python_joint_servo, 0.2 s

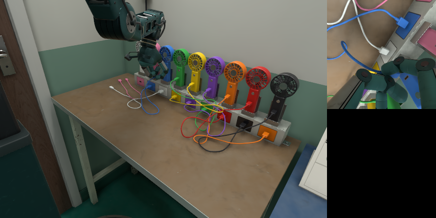R joints -23 23 70 9 -111 25, 481 167 98, 33 0 -95, 94 -1 33, 15, tips 0 29 104, 8 4 133, -8 5 133. Torso joints 831. Base. Camera -111 -419 439, 64 58 -50, 68 -73 1
arm.servo_j([-0.401, 0.395, 1.215, 0.155, -1.943, 0.440])
arm.gripper.move(0.015)
arm.move_thumb(0.000, 0.029, 0.104)
arm.move_index(0.008, 0.004, 0.133)
arm.move_middle(-0.008, 0.005, 0.133)
torso.move(0.831)
base.move(0.000, 0.000, 0.000)

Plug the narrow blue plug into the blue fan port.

arm.servo_j([-0.397, 0.420, 1.182, 0.147, -1.934, 0.449])
arm.gripper.move(0.001)
arm.move_index(-0.005, -0.002, 0.121)
arm.move_middle(0.005, -0.002, 0.121)
